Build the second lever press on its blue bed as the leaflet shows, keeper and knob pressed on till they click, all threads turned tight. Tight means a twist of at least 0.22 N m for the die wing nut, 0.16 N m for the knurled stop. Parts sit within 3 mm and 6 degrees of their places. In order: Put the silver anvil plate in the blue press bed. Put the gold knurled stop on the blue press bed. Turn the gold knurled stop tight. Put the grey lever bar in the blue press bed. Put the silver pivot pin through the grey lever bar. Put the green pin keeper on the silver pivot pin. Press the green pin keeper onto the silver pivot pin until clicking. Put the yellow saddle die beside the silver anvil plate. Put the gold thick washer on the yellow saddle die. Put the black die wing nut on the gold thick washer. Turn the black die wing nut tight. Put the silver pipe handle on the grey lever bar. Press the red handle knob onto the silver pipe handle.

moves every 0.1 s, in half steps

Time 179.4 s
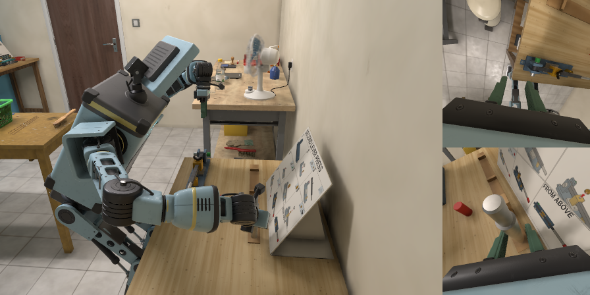C525 R525668462525571566594500465029e435617418 L479633614498598480491480402039e448606690

hold
hold
R500496500
R500478500
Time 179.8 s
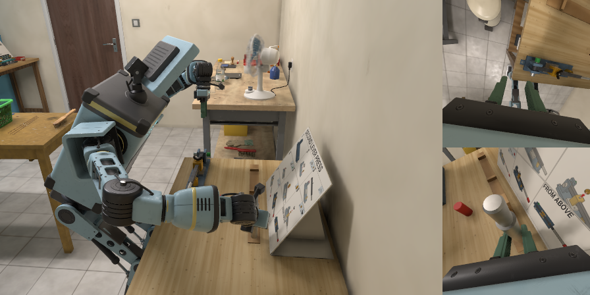C525 R525667462525571566594501465022e435617418 L479633614498598480491480402039e448606690

R500456500
R500444500
R500442500
R500442500
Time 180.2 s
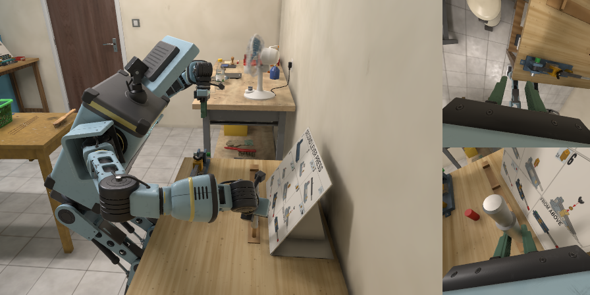C525 R525656462525571566594500465022e434613417 L479633614498598480491480402039e448606690

R498446502498496498500
R482458506494476482500
R462470511489454466500
R444494514485438454500e466506483
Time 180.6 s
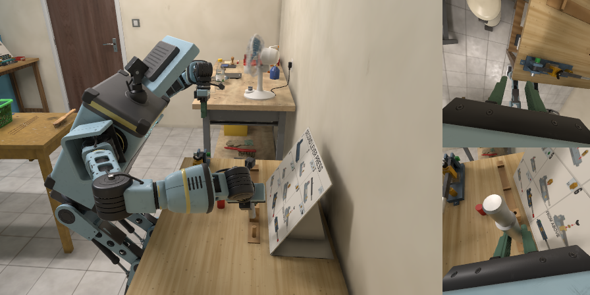C525 R520648464522571567598482488022e432611416 L479633614498598480491480402039e448606690

R436514518485432448500e460510483
R435528520487428446500e460516483
R435530520486428444500e460518485
R435530522488428444500e462518487
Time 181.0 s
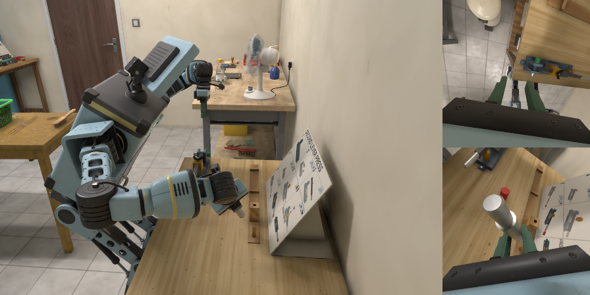C525 R505654468515571569575446539022e423614412 L479633614498598480491480402039e448606690

R435528522490428444500e464514489
R435530520490428444500
R437530522492426444500
R437530522494426444500
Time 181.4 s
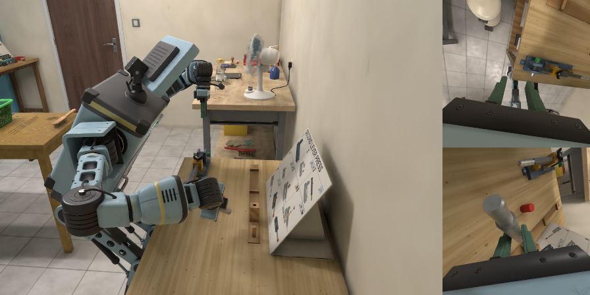C525 R492661473507571570517430569022e415618410 L479633614498598480491480402039e448606690

R435528524496428444500
R435528524498428442500
R437526526500428442500
R435524526502428442500
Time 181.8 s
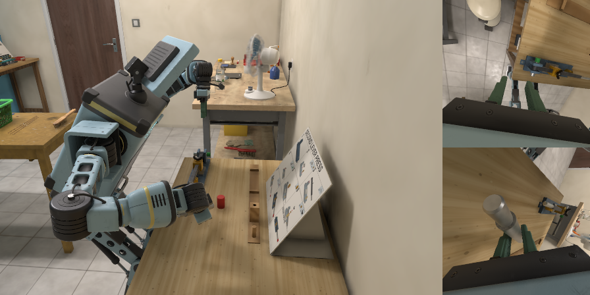C525 R478667478499570572451437561022e407620409 L479633614498598480491480402039e448606690

R435520528504430442500
R435516530504430442500
R439512530505434446500
R455508527505450458500
